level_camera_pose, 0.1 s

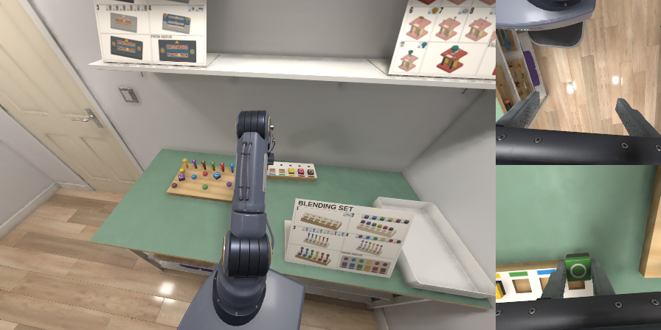R 81 700 636, 0 100 0, -100 0 8, 33. L -365 497 -155, 0 100 0, -39 0 -92, 110. Base. Head -67 46. Camera 1606, 0 72 70, 100 0 0
R520675409500600500400500508033 L409624211500600500461500408110 B500500500 E500500

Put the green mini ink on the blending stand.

R534676415500600501400500509022
